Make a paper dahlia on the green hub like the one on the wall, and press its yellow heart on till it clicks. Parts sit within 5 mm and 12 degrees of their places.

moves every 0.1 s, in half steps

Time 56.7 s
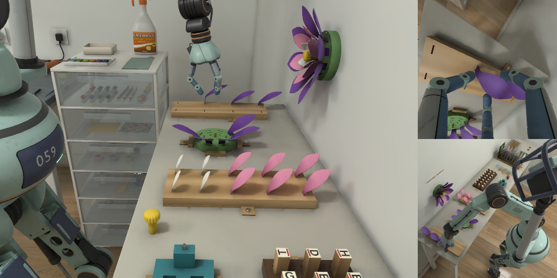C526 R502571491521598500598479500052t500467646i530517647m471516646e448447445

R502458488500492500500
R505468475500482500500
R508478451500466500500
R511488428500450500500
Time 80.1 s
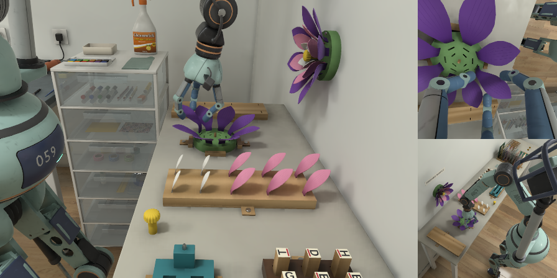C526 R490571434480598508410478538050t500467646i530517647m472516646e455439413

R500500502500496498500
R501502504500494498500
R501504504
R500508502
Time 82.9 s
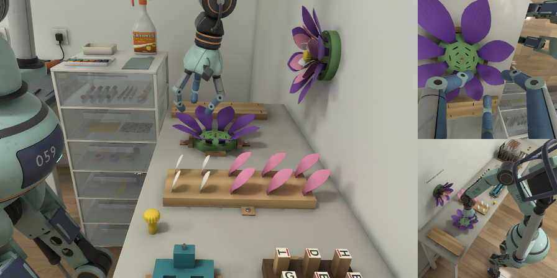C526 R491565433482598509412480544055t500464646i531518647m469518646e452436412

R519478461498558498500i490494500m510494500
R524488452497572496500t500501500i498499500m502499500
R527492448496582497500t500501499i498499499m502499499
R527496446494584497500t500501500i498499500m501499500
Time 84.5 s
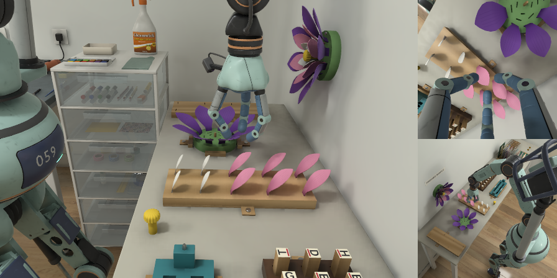C526 R516564387501600501599499513033t500474646i520511646m479512646e455438393

R518510469498552502500m501499500
R510518483500530502500
R503526494500512500500
R500522498
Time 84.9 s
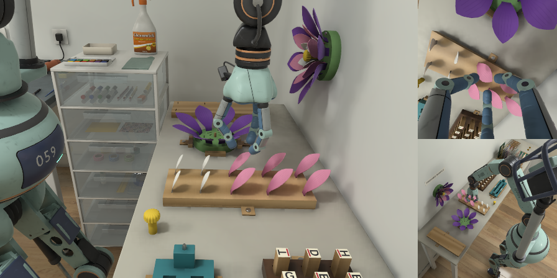C526 R517568385501600500600499499032t500474646i520511646m480512646e458440391

hold
hold
hold
hold
R500510502500500502500t500501500i498499500m501499500
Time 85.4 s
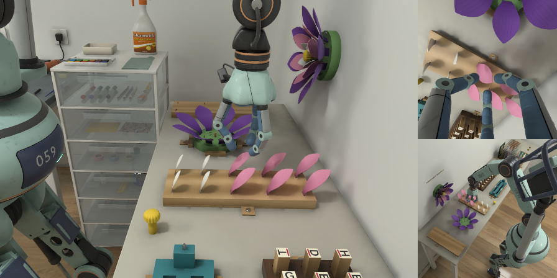C526 R517568385501600500600499499032t500474646i520511646m480512646e458441391

R500520502t500502500i498499499m502499499
R500526500500498502500i502501500m499501500
R500524500t500504501i496498501m503498501
R500520500500500500500i497498501
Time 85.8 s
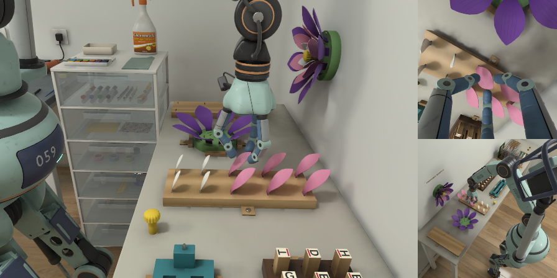C526 R517573385499600500600501500029t500477646i519511646m480511646e461444391

R500514500t500504500i496498500
R500508500t500506500i495497500m505497500
R500504500t500506500i495497500m505497500
R500502500t500505500i495497500m505497500
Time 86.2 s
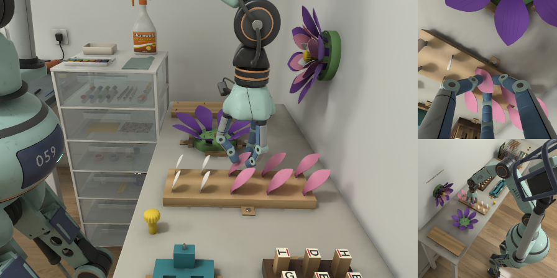C526 R517575385499600500600501500016t500483647i513508647m486508647e462445391

R500502500t500506500i495497500m505497500
Rt500505500i495497500m505497500
Rt500505500i495497500m506497500
Rt500502499i497498498m503498498
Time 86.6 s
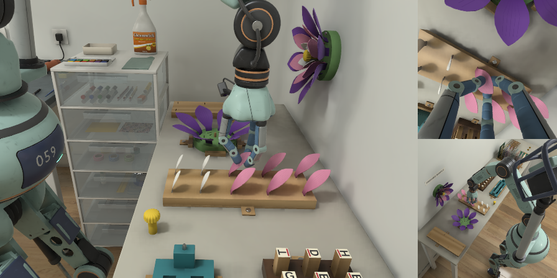C526 R517575385499600500600501500006t500488648i508505648m491506648e462445391

Rt500503498i496497497m504497497
hold
Ri498498498m502498498
R500498500
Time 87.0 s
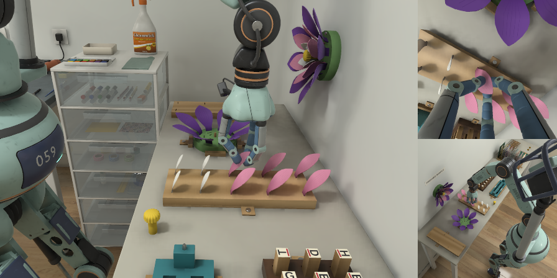C526 R517575385499600500600501500004t500488647i507504646m492505646e462445391

R500496500
R500492500
R502488500
R502472500
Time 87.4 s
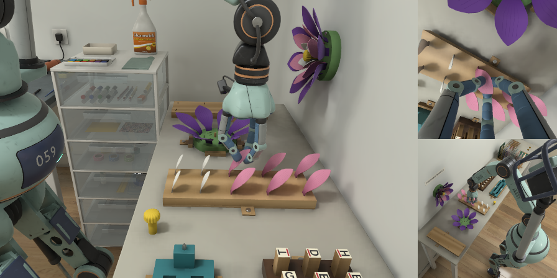C526 R517574385499600500600501500004t500488647i507505646m492505646e461444391

R500456500t500504498i499498499m500498499
R498442502500496500500
R497438506500488500500t500502499i498499499m502499499
R494448517500466500500
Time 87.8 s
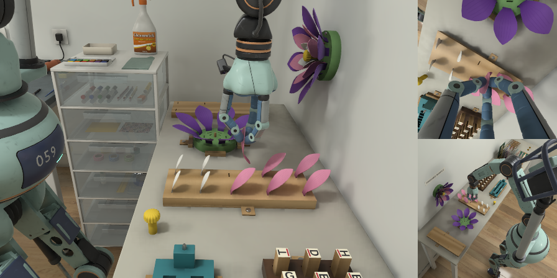C526 R517561386500600500600500507002t500490646i507504646m492504645e454436393

R490468528500444500500
R487482536500428500500i498499499
R487488540500420500500
R485494540500418500500
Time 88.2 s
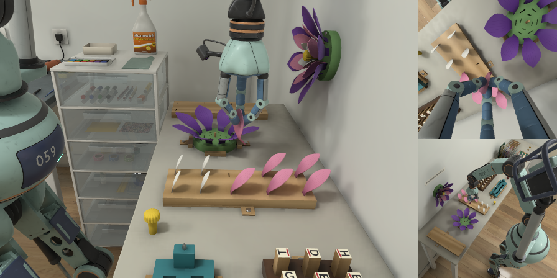C526 R514557393500600500585500552002t500490646i507504646m492504645e451434395

R485494540500416500500
R485496540500418500500
R485500540500418500500
R485500540500418500500
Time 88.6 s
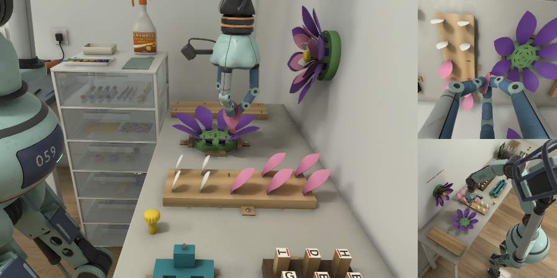C526 R511556401500600500538500593002t500490646i507504646m492504645e449432399

R485500540502418500500
R487500540502416500500
R487500540500418500500
R485500540500416502500
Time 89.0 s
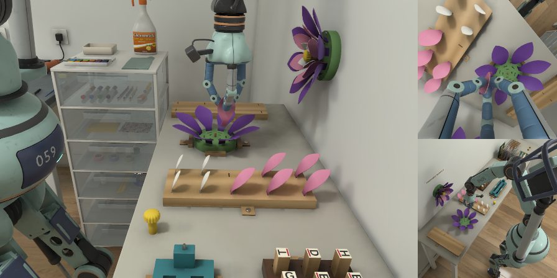C526 R508556410500600501476499597002t500490646i507504646m492504645e447431402

R485502542500416502500
R485502540500418500500
R485502538502418500500
R485504540502416500500
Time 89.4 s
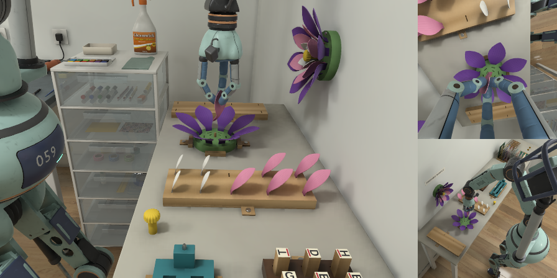C526 R504556419499600501423498564002t500490646i507504646m492504645e446430406

R485506540500418500500
R487510538500422502500
R488516534500434502500
R493530523500456500500
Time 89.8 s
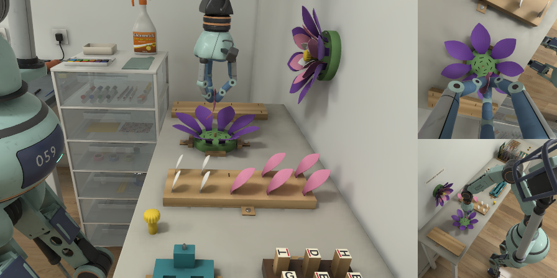C526 R501559427498600500401498512002t500490646i507504646m492504645e447431410

R496540513500474500500
R499542504500488500500
R500534500
R500520500
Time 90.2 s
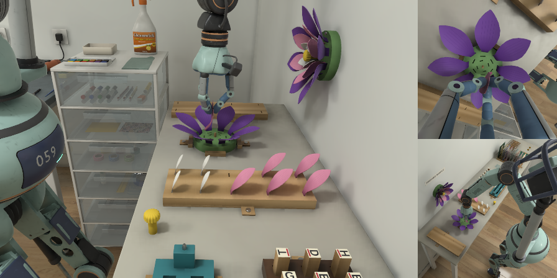C526 R501567429497600500400497499002t500490646i507504646m492504645e452435412

hold
hold
hold
hold
R498510498502500498500
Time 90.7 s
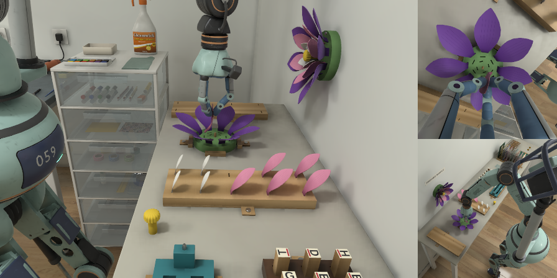C526 R501568429498600500400498499002t500490646i507504646m492504645e452436412

R497518496
R498518498
R498512500
R490504499
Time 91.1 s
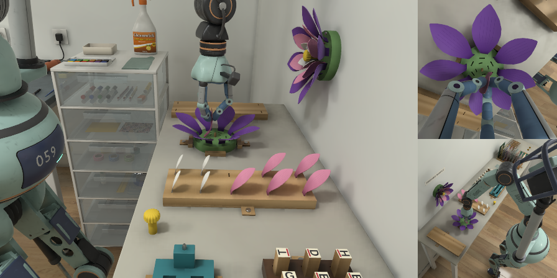C526 R500571429498600500400498499002t500490646i507504646m492504645e453437412

R482498500
R480498501
R478500501
R478502501
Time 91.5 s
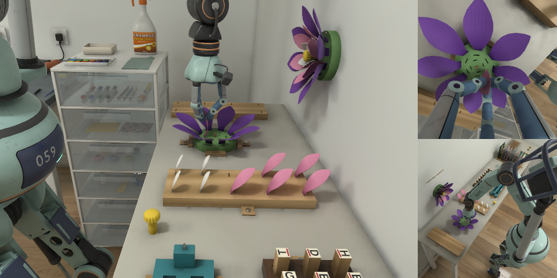C526 R495571429499600500400499499002t500490646i507504646m492504645e451435413

R478504499
R480506499
R480508501
R488510502
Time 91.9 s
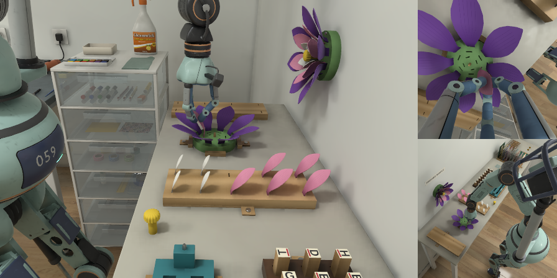C526 R491573429499600500400499499003t500489646i507505646m492505646e451435413

R496512501t500501500i498497499
R500514500
R500512500
hold
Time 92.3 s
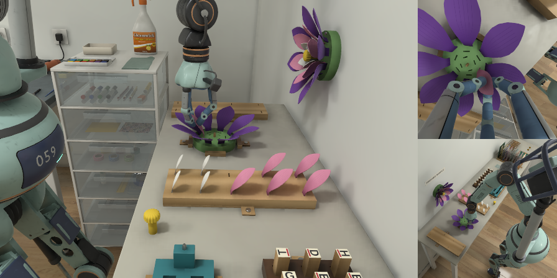C526 R491575429499600500400499499003t500489646i507505646m492505646e452436413

R500504498
hold
hold
hold
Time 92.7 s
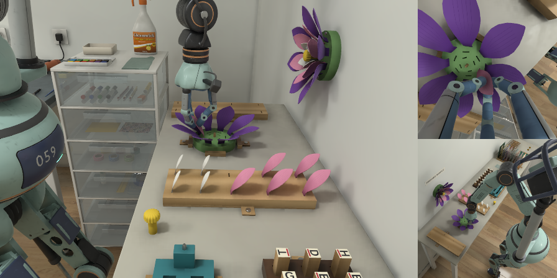C526 R491575429499600500400499499003t500489646i507505646m492505646e452436413

Rt500501500i499499500m500499500
Rt500499500i501501500m499501500
Rt500497500i503502500m497502500
Rt500494500i505502500m495502500
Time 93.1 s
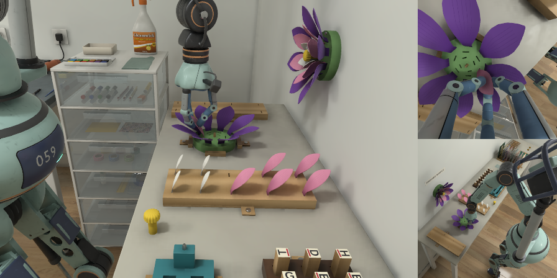C526 R491575429499600500400499499007t500487646i508506646m491506646e452436413

Rt500488500i512506500m489505500
Rt500491500i510505500m491504500
Rt500495500m494503501
hold
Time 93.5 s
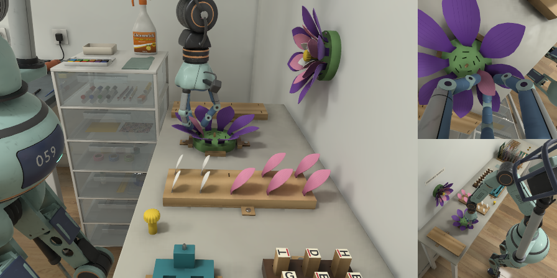C526 R491575429499600500400499499027t500478646i518511646m482510646e452436413

hold
hold
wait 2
R500498500
R496496501
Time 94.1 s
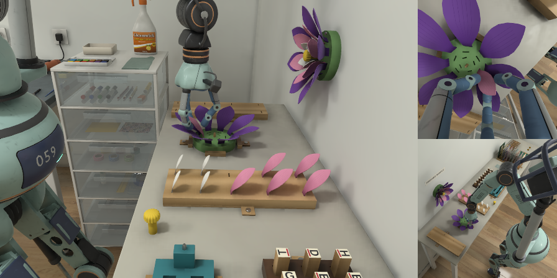C526 R491575429499600500400499499028t500477646i519511646m481511647e452436413

R486484502
R480470501
R484460500502502500500
R494460497500506500500
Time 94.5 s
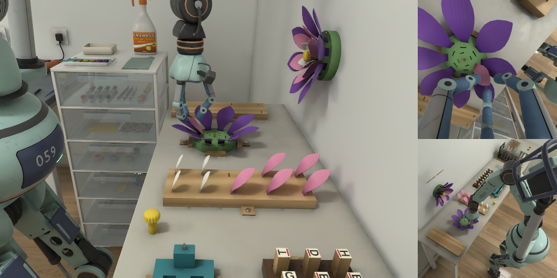C526 R488569429499600501400499500028t500478646i519511646m481511647e447432412

R509466489500520500500
R522476481500540500500t500499500i502501500m498501500
R533484471500560500500
R538490465500572500500
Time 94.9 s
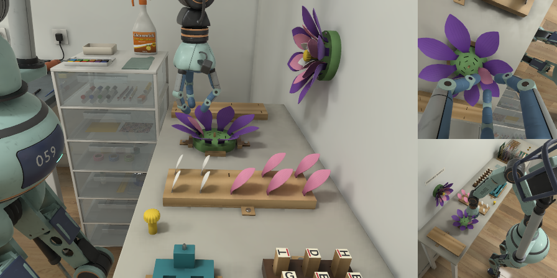C526 R492564425499600501404499529030t500477646i520512646m480511647e444429409

R539494460500578500500t500499500
R541498458500582500500
R543500460500582500500
R543500460500582500500
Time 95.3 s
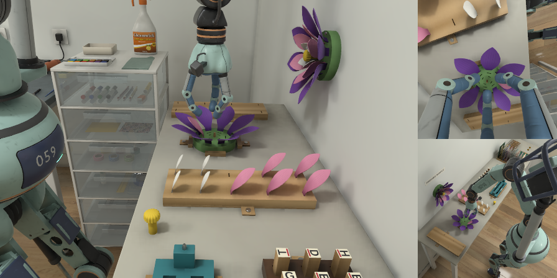C526 R501563416500600501438499579032t500476646i521512646m479512647e448432405

R543500460498582500500
R543500460498584500500
R541500460500582500500
R543498458500582500500
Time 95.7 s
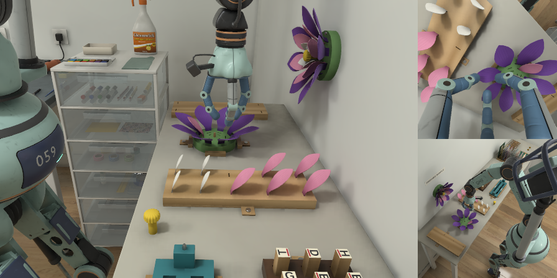C526 R510563407500600501497499600032t500476646i521512646m479512647e452435401

R541500460500582500500
R541500462500582498500
R541500460500580500500
R543500460500582500500
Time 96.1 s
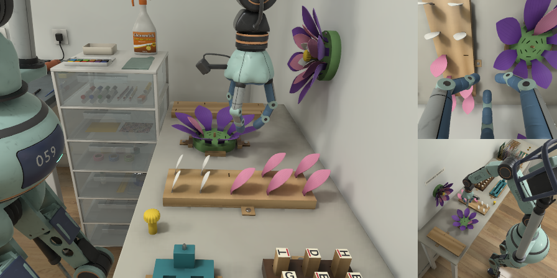C526 R520563399500600501556499583032t500476646i521512646m479512647e457439398

R543502460500584500500
R541500460500582500500
R539502460500578500500
R538504465500574500500
